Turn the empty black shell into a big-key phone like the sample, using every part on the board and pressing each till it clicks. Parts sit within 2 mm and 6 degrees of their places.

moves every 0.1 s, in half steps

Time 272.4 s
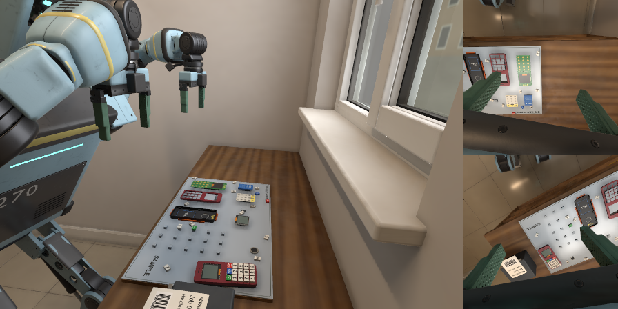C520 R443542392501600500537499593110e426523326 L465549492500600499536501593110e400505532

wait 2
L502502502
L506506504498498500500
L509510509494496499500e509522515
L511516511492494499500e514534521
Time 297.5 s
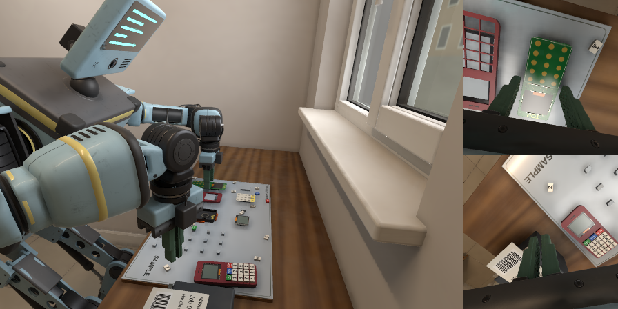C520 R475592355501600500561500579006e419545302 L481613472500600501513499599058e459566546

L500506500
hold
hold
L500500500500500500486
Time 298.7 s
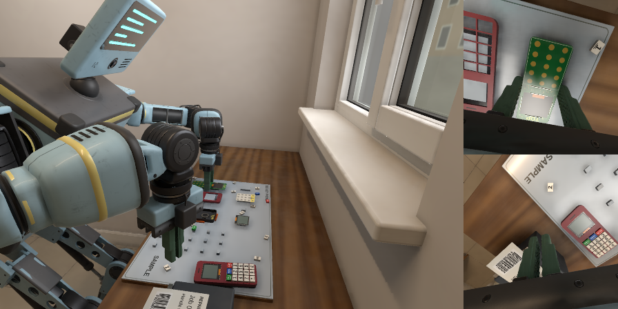C520 R475592355501600500561500579006e419545302 L481614472500600501513499599052e459567546

L498460496
L497462478
L494476456
L489490424
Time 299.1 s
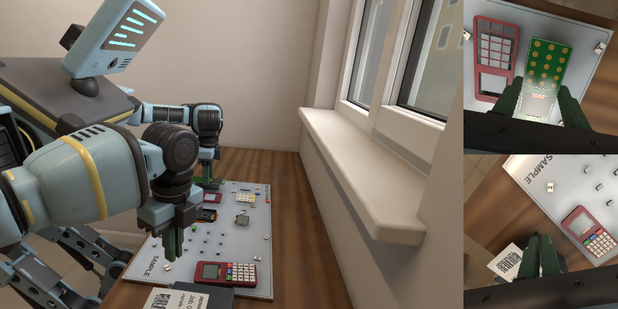C520 R475591355501600500561500579006e419545302 L480606466500600501513499599052e462564542

L484498399e543498412
L482500387e542498399
L482498383498500500500e536498393
L482500385
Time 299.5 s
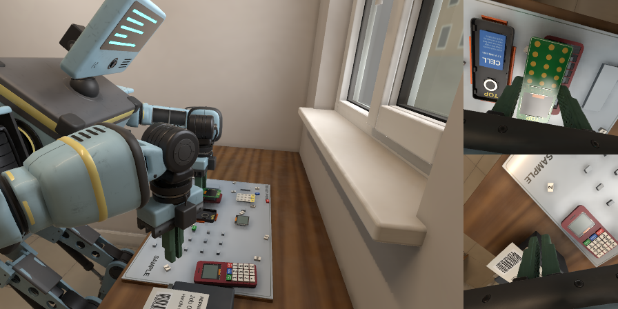C520 R475592355500600500561500579006e419545302 L476606442500600501513499599052e471564521

L482500391
L485500411
L490500440
L495500472
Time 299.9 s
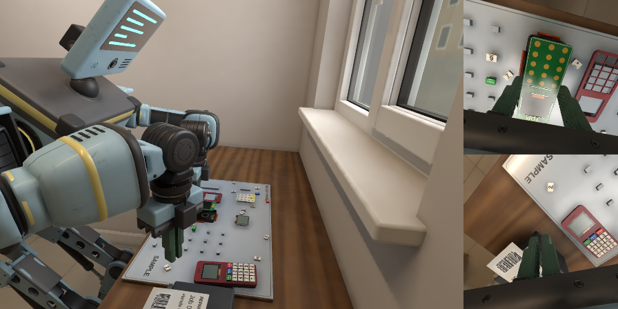C520 R475592355501600500561500579006e419546302 L474606426500600501513499599052e473564502

L498500492
hold
hold
L502516500
L504530500500500502500
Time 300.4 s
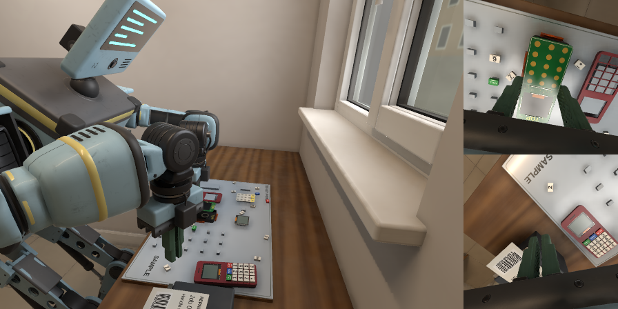C520 R475591355501600500561500579006e419546302 L473607425500600500513500599052e473565501

L504532502
L500522502
L500512500
L500504500500500500514
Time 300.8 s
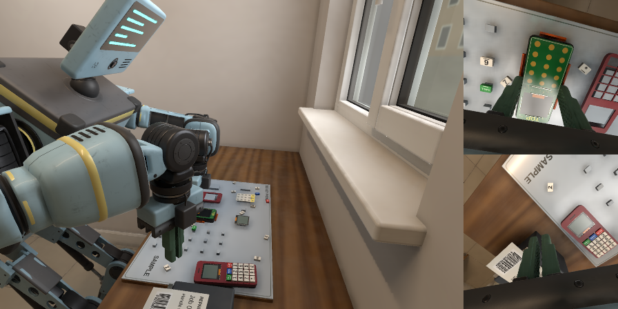C520 R475592355501600500561500579006e419546302 L474612425499600500513500599052e473568502

L500502500500500500508
hold
hold
hold
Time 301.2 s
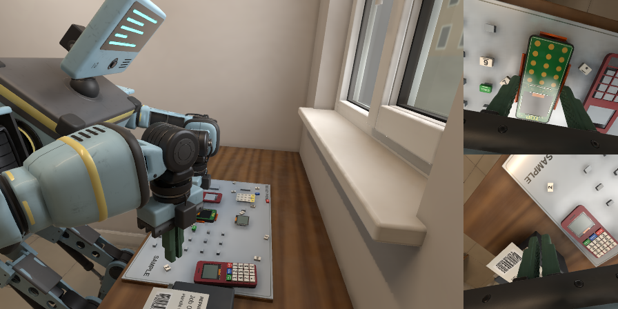C520 R475592355501600500561500579006e419546302 L474613425500600500513500599060e473568502

L500496500
L500494500
hold
hold
hold
L500500500500500500460
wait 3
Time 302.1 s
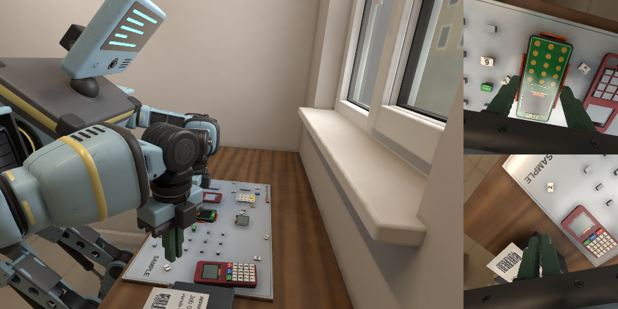C520 R475592355501600500561500579006e419546302 L474612425499600500513500599060e473568502

hold
hold
hold
hold
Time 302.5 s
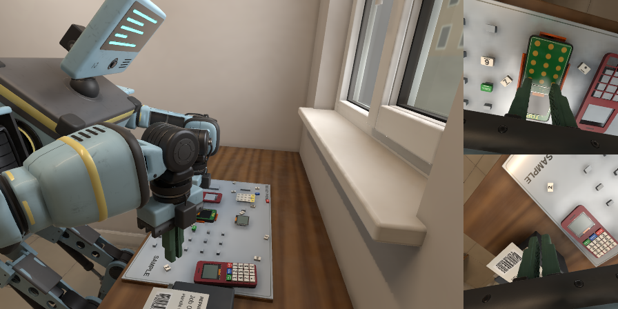C520 R475592355501600500561500579006e419546302 L474612425499600500513500599020e473568502

hold
hold
L500502500
L502506500500500498500
L502508500
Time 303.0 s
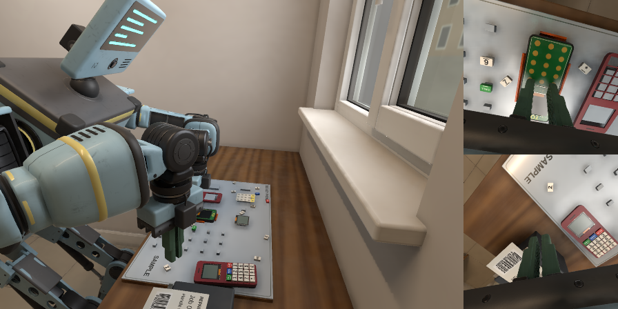C520 R475591355501600500561500579006e419546302 L474612425500600500513500599020e473568502

L500508500
L500508500
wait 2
L500494500
L504480498e502482498
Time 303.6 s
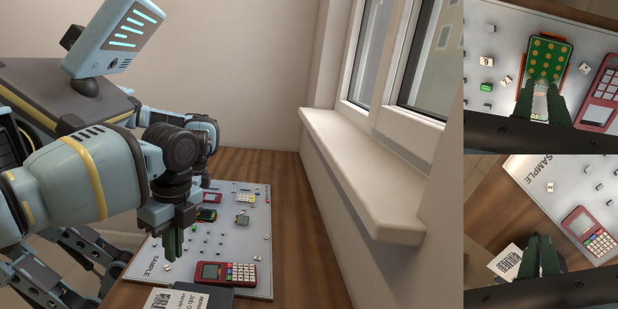C520 R475592355501600500561500579006e419546302 L474612425500600500513500599020e473568502

L522476495
L544480492500500500530
L575488487
L601492480
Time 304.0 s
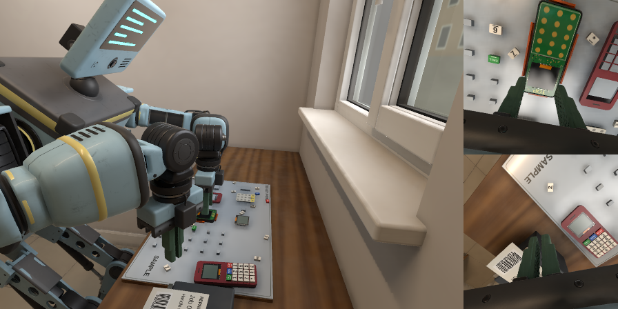C520 R475592355501600500561500579006e419545302 L486608423500600501513499599049e473564499

L611494476
L609494478
L589494483
L562496488
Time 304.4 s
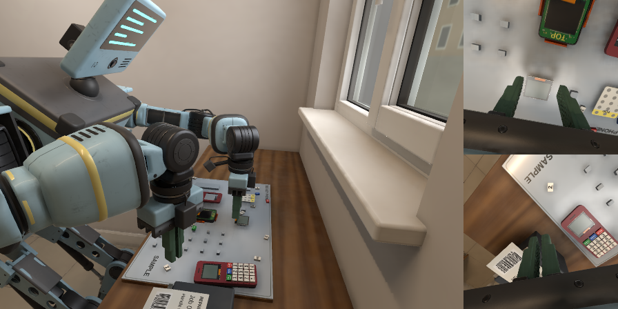C520 R475592355501600500561500579006e419545302 L507606418500600501513499599050e473561488

L530498493
L510500498
L502500500500500500500e500494502
Le500494502
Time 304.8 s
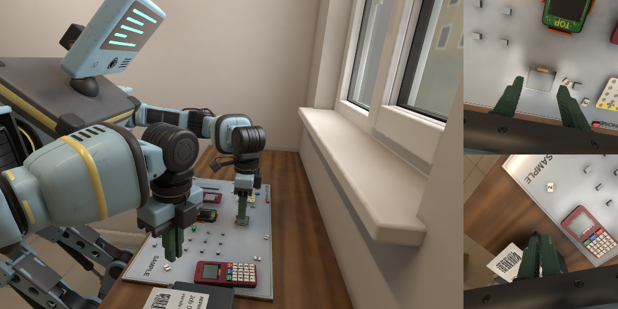C520 R475592355501600500561500579006e419545302 L510606418500600501513499599050e472559485

hold
hold
hold
L502516500
L502532500500500498500
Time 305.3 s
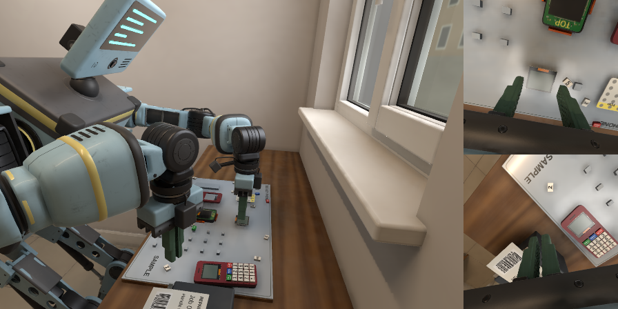C520 R475591355501600500561500579006e419545302 L510607418500600501513499599050e472560485

L500532500
L500522500
L500512500
L500506500
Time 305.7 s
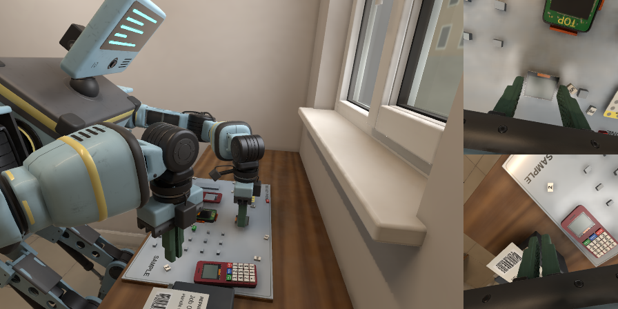C520 R475592355501600500561500579006e419545302 L510613418501600501513499599050e472562485

hold
L500500500500500500487
L500500500
hold
